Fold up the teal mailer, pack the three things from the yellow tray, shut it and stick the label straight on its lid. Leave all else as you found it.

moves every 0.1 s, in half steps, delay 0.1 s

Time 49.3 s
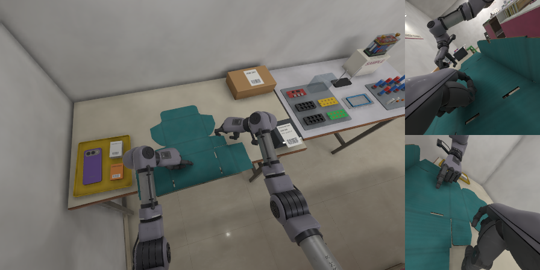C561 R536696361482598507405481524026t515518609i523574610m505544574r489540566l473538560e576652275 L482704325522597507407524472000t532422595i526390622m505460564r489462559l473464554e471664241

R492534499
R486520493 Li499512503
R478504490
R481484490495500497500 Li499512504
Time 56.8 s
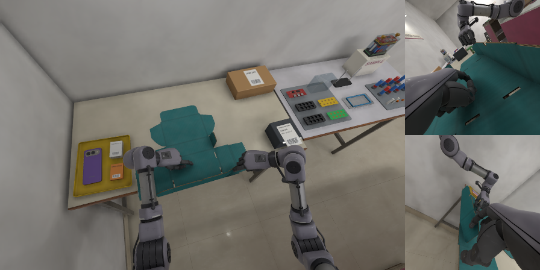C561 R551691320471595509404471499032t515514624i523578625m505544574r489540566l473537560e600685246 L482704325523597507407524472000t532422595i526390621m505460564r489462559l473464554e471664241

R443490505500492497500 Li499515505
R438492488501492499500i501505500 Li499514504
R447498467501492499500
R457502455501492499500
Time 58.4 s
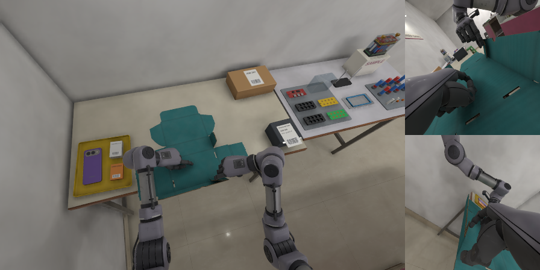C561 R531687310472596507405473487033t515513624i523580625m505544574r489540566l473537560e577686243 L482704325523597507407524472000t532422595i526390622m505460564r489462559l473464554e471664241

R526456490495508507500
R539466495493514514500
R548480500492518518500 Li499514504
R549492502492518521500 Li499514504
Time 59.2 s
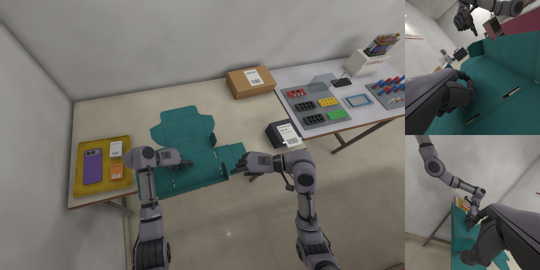C561 R546675310455589506411455509033t515513624i523580625m505544574r489540566l473537560e609686242 L482704325523597507407524472000t532422595i526390621m505460564r489462559l473464554e471664241

hold
hold
R489518475500506500500 Li499514504
R472536450500512503500
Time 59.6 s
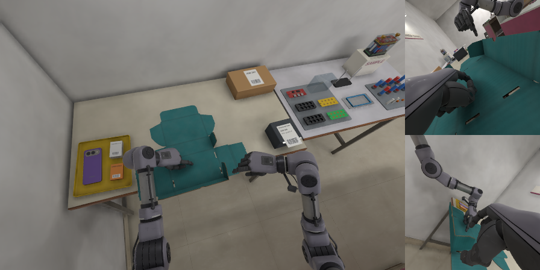C561 R547675310453588506412453511033t515513624i523580625m505544574r489540566l473537560e612685241 L482704325523597507407524472000t532422595i526390621m505460564r489462559l473464554e471664241

R459550429500516503500
R458556428500518503500
R465558454500516503500
R472558487500514503500
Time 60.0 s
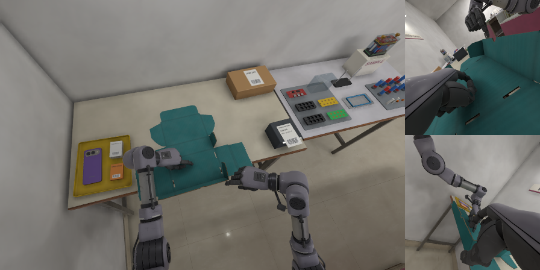C561 R539684298452587512415451521033t515513624i523580625m505544574r489540566l473537560e601696223 L482704325523597507407524472000t532422595i526390621m505460564r489462559l473464554e471664241

R482536519500508500500
R488512538500504500500
R487494546
R489486542 L501516492
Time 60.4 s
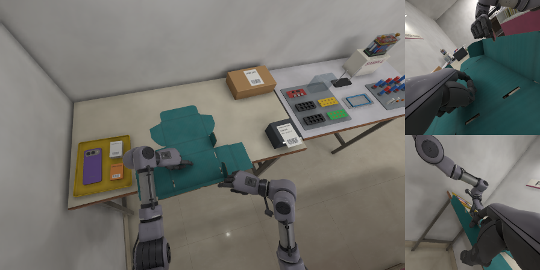C561 R534692301452587515418450527033t515513624i523580625m505544574r489540566l473537560e590697218 L482704325523597507407524472000t532422595i526390621m505460564r489462559l473464554e471664241

R494490524 L505498493
R501494504 L507476493
R512486489501498499500 L504454496i499510503
R521470487501496499500 L492438499498496504500i500499500
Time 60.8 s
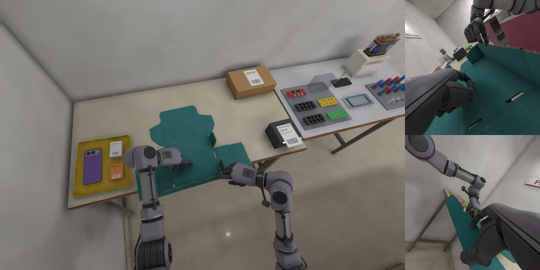C561 R533690306452587515418450527033t515513624i523580625m505544574r489540566l473537560e588696224 L483702324521598506407522471000t532422595i525400624m505460564r489462559l473464554e472664241

R518456500500488497500 L460440500500486503500i501492498
R508446512498480494500 L427454495500476500500i501491497
R493446522498476491500 L404462491500472500500i501491497
R483448529498474489500 L401464491500472500500
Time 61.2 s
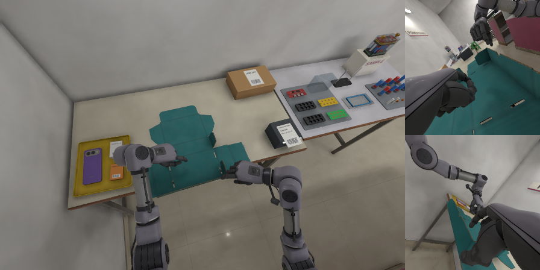C561 R537681306454588511414452519033t515513624i523580625m505544574r489540566l473537560e594693232 L475690323519598508410520462000t532422595i526396623m505460564r489462559l473464554e468665240

R484456527496478490500 L422470494501476499500
R489464523499482493500 L445478495501482499500
R496480514499488496500 L472490495499490499500
L490498498
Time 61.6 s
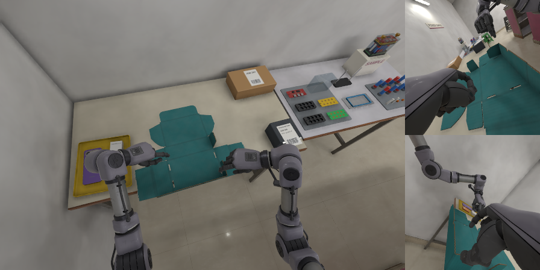C561 R533671311459591502409459505033t515513624i523580625m505544574r489540566l473537560e588684248 L457683322517598512418521446000t532422595i526390621m505460564r489462559l473464554e457666236

hold
hold
hold
hold
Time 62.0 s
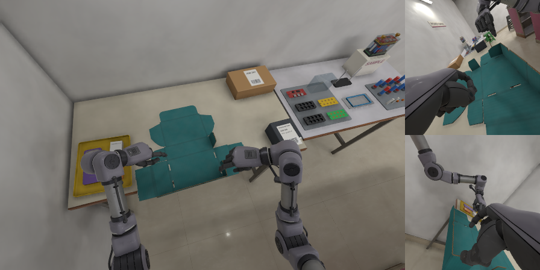C561 R533670312459591501409459503033t515513624i523580625m505544574r489540566l473537560e587683249 L456682322517598511419521445000t532422595i526390621m505460564r489462559l473464554e456665236

R499500501
R498500504
hold
hold
hold
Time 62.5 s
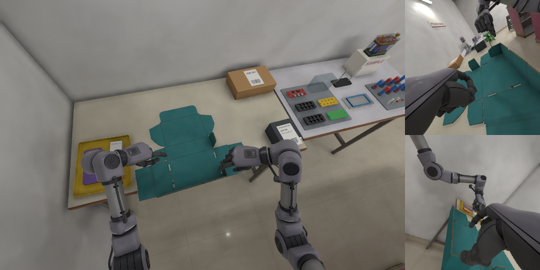C561 R533670312459591501409459503033t515513624i523580625m505544574r489540566l473537560e587683250 L456682322517598511419521445000t532422595i526390621m505460564r489462559l473464554e456665236

hold
Lt500506506
Lt498526523i500502502m500499503r500500501
Lt491555531i499504503m500498507r500499503l500499502
Lt486576521i499505503m500499507r500498506l500499503
Lt486559507m500499506r500498506l500499504
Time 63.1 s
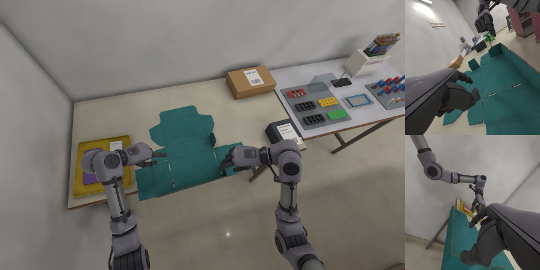C561 R533670312459591501409459503033t515513624i523580625m505544574r489540566l473537560e587683250 L456682322517598511419521445007t530447618i526391623m505459567r489462560l473464555e456665236

Lt491537497m500498504l500499503
Lt495517496l500499502
hold
Lt499503499
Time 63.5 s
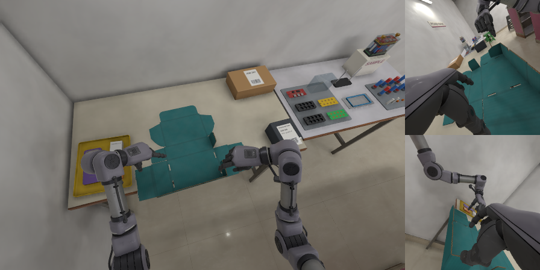C561 R533670312459591501409459503033t515513624i523580625m505544574r489540566l473537560e587683250 L456682322517598511419521445068t516509624i526395625m505457574r489460566l473463559e456665236

Lt500499500i500503501
R483506505507496499500t500503500i500496500 L496508511500494500500t500495501i499507501
R458514513517488495500t500507500i499493500 L493522528500486503500t500492501i499510501
R439518519525482492500t500510500i499490500 L486530542498480504500t500491501i499510500
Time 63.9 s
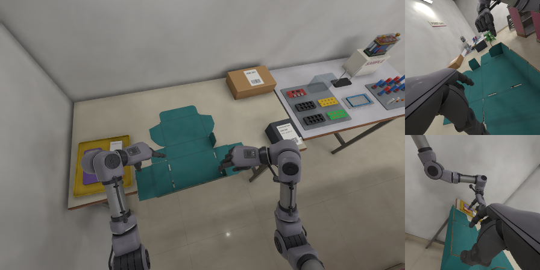C561 R532671313460591503409460501033t515514624i523579625m505544574r489540566l473537560e585683250 L456683323517598511420521444067t515510624i525399626m505457574r489460566l473462559e456665236

R431518521527480492500t500511500i499489500 L483534553498476504500t500490500i499509498
R431526521530478492500t500504500i500499500 L484534551500478503500t500490496i499510493
R438534523529478490500t500509498i499490498m500500499r500500499l500500499 L489530539500482503500t500489491i500510489
R451546520525482492500t499500500i500498500m500500501r500500501l500501500 L493520522499488501500t500490487i500509487
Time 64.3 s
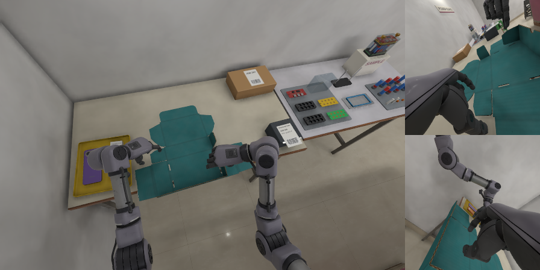C561 R518676318463592515408467479016t515525624i522568626m505544574r489540566l473537560e567679250 L452690333513598512430518431047t515497624i524413623m505457574r489460566l473462559e458661240

R468558518520488493500t500502500i500497500m500500501r500500501l500501500 L498506510t500490488i500505493
R482566516515492492500t501505499i500495499m500500499r500500499 L500500503501498501500t500496493i500504495
R489564512510494494500t502520494i498481493m500500497r500500497l500500498 Lt500496497i500504498
R495552510507498496500t500500501i500501501m500500499r500500499l500499500 Lt500499500i500502499
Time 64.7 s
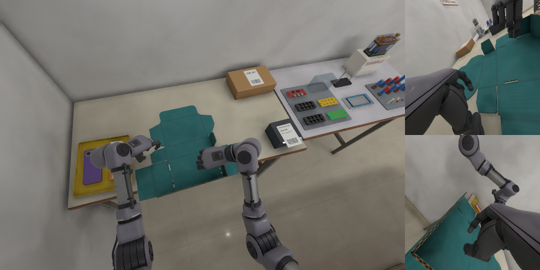C561 R510688322467591525409476465010t515528624i522563625m505544574r489540566l473538559e559677248 L451693336512599512433517427030t516484609i524423611m505457574r489460566l473462559e459659241

R498540507504500499500t500503500i500498500l500499500 Lt500491498i499508497m500500498r500499498l500500498
R500532503t499490503i501511504m500500502r500500502l500500501 Lt500499499i500501500m500500501r500499500l500500501
R499530501 Lm500500501r500500501l500500501
R499522501 Ll500500501
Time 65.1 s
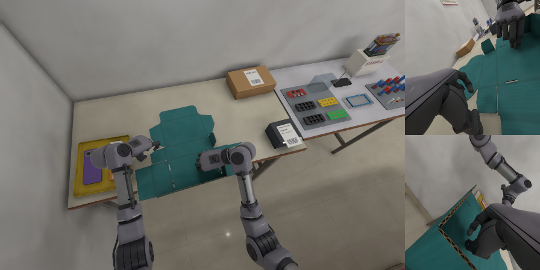C561 R509697324468590528409479463001t515535623i521558624m505543574r489540565l473537559e559678247 L451693336511599513433517427021t516479608i523429608m505457573r489459565l473463559e459659241

R499522499t500492502
Rt500489503 Li500499500
Rt501487504
Rt501485504
Rt501484504
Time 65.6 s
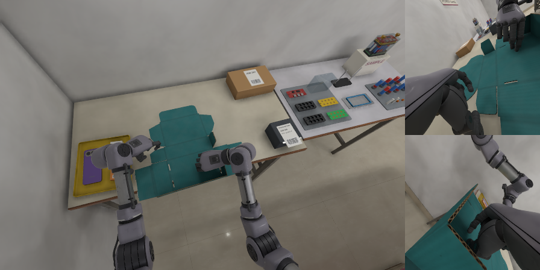C561 R509698324468590529409479463002t514537622i522564626m505544574r489540566l473538559e559678246 L451693336512598513433517427026t516482608i523426610m505457574r489460566l473463560e459659241

Rt501483504
Rt502481504 L497500497
Rt502480504
Rt502479504
Rt502478504
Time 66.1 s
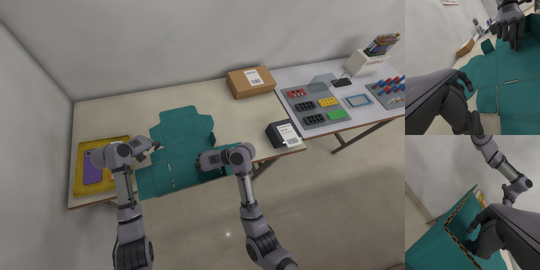C561 R509698324468590529409479463004t515535623i522564626m505544574r489540566l473538559e559678246 L451693336512599513433517427026t516482608i523426610m505457574r489460566l473463560e459660241

Rt501477504
Rt501476504 L499504499
Rt501476503 L499524501
Rt501475503 L500542503500502500500
Rt501474503 L503544503
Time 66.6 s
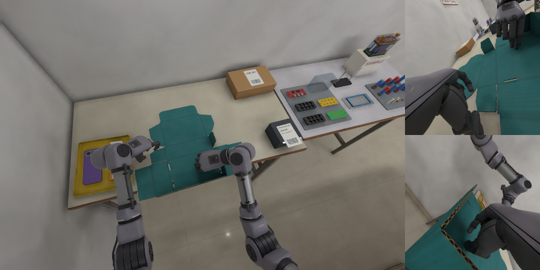C561 R508697324468590529409479463006t515533624i522564626m505544574r489540566l473538559e559678246 L451695336511599513433517427026t516482608i523426610m505457574r489460566l473463560e459659241

L507534502
Rt501473502 L517516504
Rt501473502 L524500506
Rt501472502 L520480504t500499501
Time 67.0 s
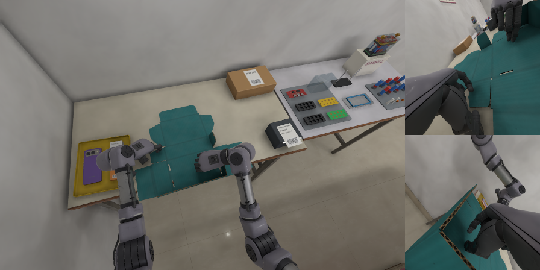C561 R508697324468590529409479463007t515532624i522564626m505544574r489540566l473538559e559678246 L452702337512599513433517428026t516482608i523426610m505457574r489460566l473463560e460659242

Rt501472502 L513464502
Rt501472502 L518454503500502500500
L525450504501504499500
Rt502472501 L534454508504508499500
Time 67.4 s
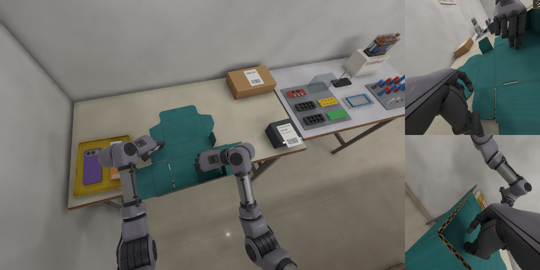C561 R508697324468590529409479463008t515531624i522564626m505544574r489540566l473538559e559678246 L456695338511599513432517428026t515482609i523426610m505457574r489460566l473463560e462659243

L541462507507510499500
Rt502471501 L546470507510512499500
L553480509513512499500
L557490511516514500500
